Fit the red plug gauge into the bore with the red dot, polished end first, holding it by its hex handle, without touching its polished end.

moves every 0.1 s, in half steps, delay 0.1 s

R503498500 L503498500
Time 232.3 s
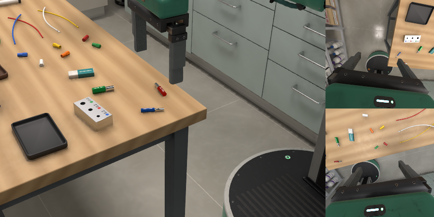C535 R463590531501600500452500587110e500548616 L501589410500600500451500587110e583547367

L508502504502496499500
L517506509504490495500
L529512518506482491500
L535518526507476490500
L537522532510472487500
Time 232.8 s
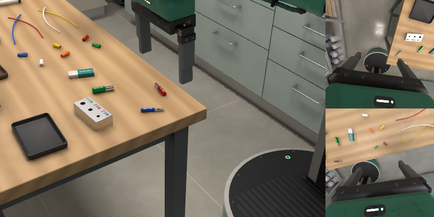C535 R463590531501600500451500587110e500548616 L505591413505600503443500582110e583548367

L539524538512470486500
L537526542513470488500
L534526545513468488500
L531526547516468488500
L526526551517470489484
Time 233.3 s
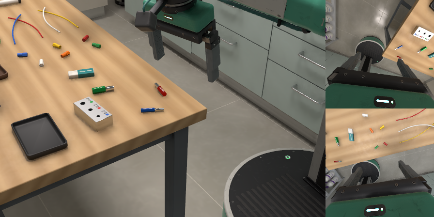C535 R463590531501600500451500587110e500548616 L514599425514597517421500562110e585554366

L522526551517470489500
L519526551517468489500
L513526550517468492500
L509526551518468494485
L503528550519468495500
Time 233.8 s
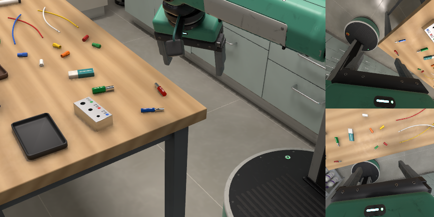C535 R463590531501600500451500587110e500548616 L519606439514592537407500536083e586563366

L499528548519468495484e507534502
L496528548518470497500e507534502
L494528548519470498485e507534502
L487528545520468500500e508540504
L483526541520468500500
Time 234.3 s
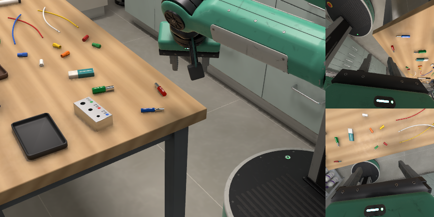C535 R463590531501600500452500587110e500548616 L517615453504583555400500507048e588573366

L482526539518468501500
L478526537520468503484
L474528532518468504500
L472530529519468505500
L473530523518470507500
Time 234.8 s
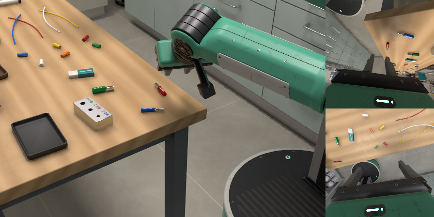C535 R463590531501600500452500587110e500548616 L511622462486574566402500479032e591583368

L475530517515476506500
L483530511511482504500
L489532506507486502500
L494522502
L500510500501498502500
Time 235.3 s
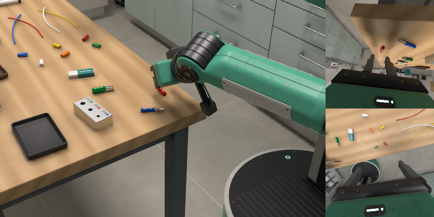C535 R463590531501600500452500587110e500548616 L504632466469564570409501459032e594593370

hold
hold
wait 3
L504496499
hold
hold
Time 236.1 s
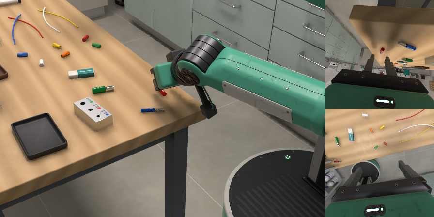C535 R463590531501600500452500587110e500548616 L504632466468564570409500459032e594594370

hold
L502500499
L500504500
L498508501
L498510501500500500493
L500510500
L500510500
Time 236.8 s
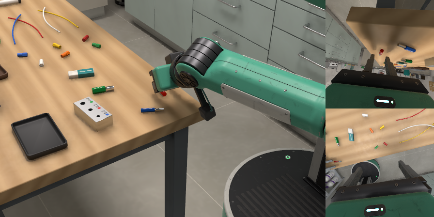C535 R463590531501600500452500587110e500548616 L504634466468564570409500459030e594594371

L500508500498498501500
L500508500
L500508500
L503508500
L503506500
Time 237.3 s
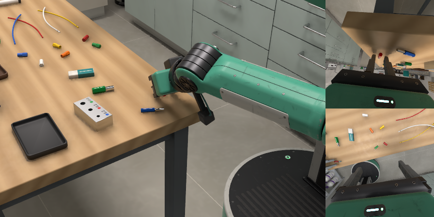C535 R463590531501600500451500587110e500548616 L503637466468565569409500458025e594596371

L502504499
L502504499
L502504499
L502498499
hold
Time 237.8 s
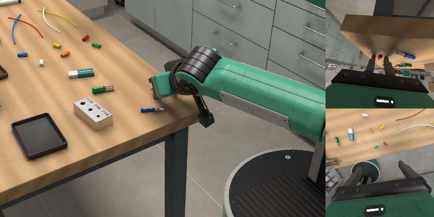C535 R463590531501600500452500587110e500548616 L503638466468564569409500458025e594596372

hold
hold
hold
hold
L503498500500500500475
hold
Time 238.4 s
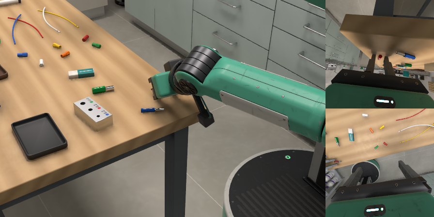C535 R463590531501600500451500587110e500548616 L503638466468565569409500458025e594596372

hold
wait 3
L502496499
L502488499
L503480500
L504470499
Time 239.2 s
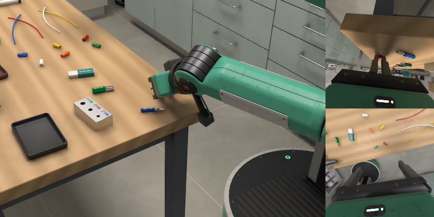C535 R463590531501600500451500587110e500548616 L503637466468565569409500458010e594596372

L504464499
L503462500
L503468500
L503480500
hold
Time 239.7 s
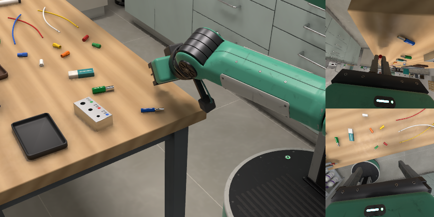C535 R463590531501600500452500587110e500548616 L503629466468565569409500458010e593592370

L502498499
hold
L504498499500502500500
L508494501493506498500
L511488502486510495500
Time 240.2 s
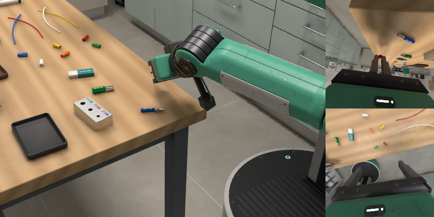C535 R463590531501600500452500587110e500548616 L503628466468565569409500458010e593592370

L514484502481514492500
L517482499476516491500
L515480494473518491500
L516480491471520492500
L513482488470522493500
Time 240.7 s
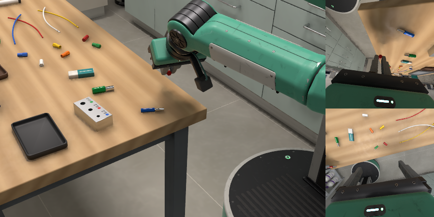C535 R463590531501600500452500587110e500548616 L506625467480577561405499469010e585582371

L509482483470522493500
L504482479471520495500
L501484479469520496500
L499486476468520497500
L495486474469520499500
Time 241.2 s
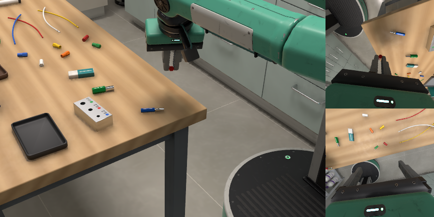C535 R463590531501600500452500587110e500548616 L508620462495592539401500488010e575569375

L489486473470520500500
L485490471468520501500
L481490472470520503500
L475492471471520505500
L471492472469520506500
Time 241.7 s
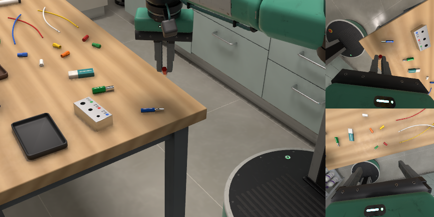C535 R463590531501600500452500587110e500548616 L504617454501600508400500510010e567558382

L467494473469520506500
L462496473470520507500
L458498474470520510500
L455498477470522510500
L451500479470520510500
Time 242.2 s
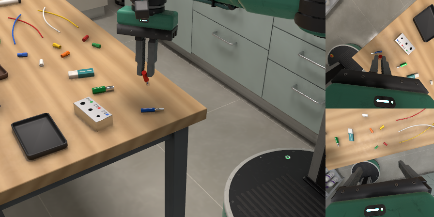C535 R463590531501600500452500587110e500548616 L495616448495598483404500527010e560550391

L447502483471520512500
L445502487472520513500
L443504491474520515500
L442508494475520517500
L446510498476518515500
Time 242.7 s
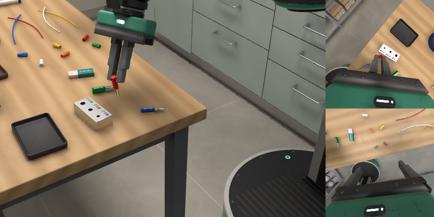C535 R463590531501600500452500587110e500548616 L478617442478588457411500547010e554546401

L456512501482516513500
L470516503487512510500
L481516502492506506500
hold
hold
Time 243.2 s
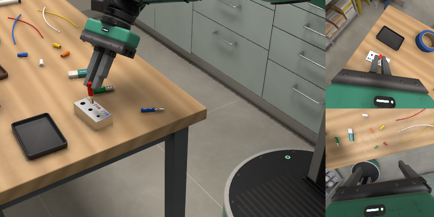C535 R463590531501600500452500587110e500548616 L467621442464578448418500557010e550548410

hold
hold
L502502496
L501506492
L501508492
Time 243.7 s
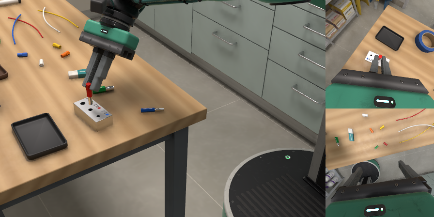C535 R463590531501600500451500587110e500548616 L466622442464577448418500557010e550548410

L502508496
L502506499
L502504499
L503504500
L503506500
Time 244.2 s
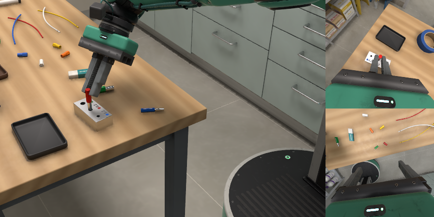C535 R463590531501600500451500587110e500548616 L466624441464577448418500557010e550550410

L502506499
L502506499
L502506499
L503506500
L504504499
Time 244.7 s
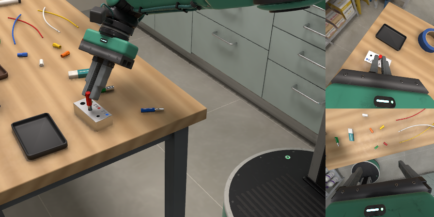C535 R463590531501600500452500587110e500548616 L466626441464577448418500557010e549551410

L504504499
L503506500
L503506500
L503504500
L503506500
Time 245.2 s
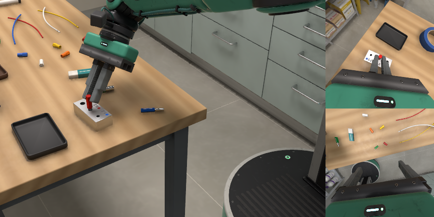C535 R463590531501600500451500587110e500548616 L466628441464577448418500557010e549552410

hold
hold
L503506498
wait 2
L502498499500500500500
hold
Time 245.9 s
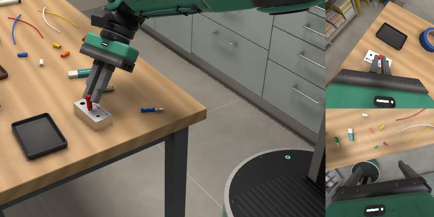C535 R463590532501600500452500587110e500548616 L466628441463577447418500557010e549552410

hold
hold
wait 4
L503498500500500500530
hold
hold
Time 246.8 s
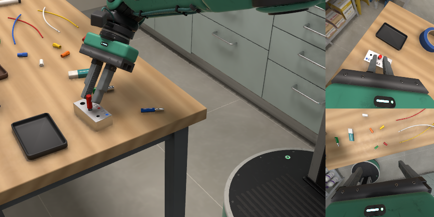C535 R463590531501600500451500587110e500548616 L466628441464577447418500557029e549552411

hold
hold
L506494501
L509488506
L514474515
L519462521
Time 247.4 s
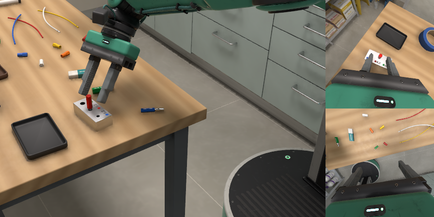C535 R463590531501600500452500587110e500548616 L467626442464577447418500557040e549551410

L526450531
L531442537
L529446538
L528454534
L522466526
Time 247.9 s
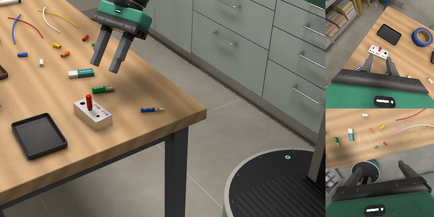C535 R463590531501600500452500587110e500548616 L473613452463577447418500557040e549543411

L517474519
L511486512500502500500
hold
hold
hold
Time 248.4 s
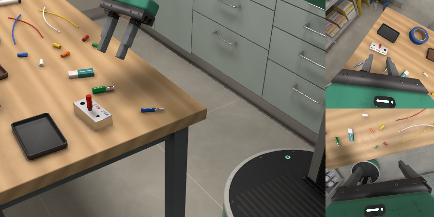C535 R463590531501600500452500587110e500548615 L476609455463577448418500558040e549539412

hold
hold
hold
hold
hold
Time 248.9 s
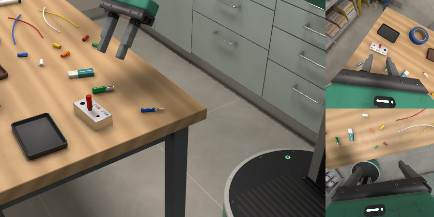C535 R463590531501600500451500587110e500548616 L476609455463577448418500558040e549540412

hold
hold
hold
hold
hold
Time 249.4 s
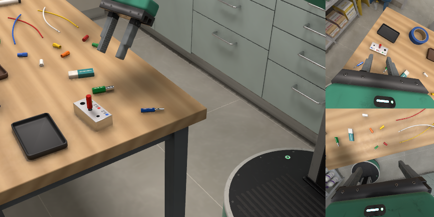C535 R463590531501600500451500587110e500548616 L476609455463577448418500558040e549540412

done
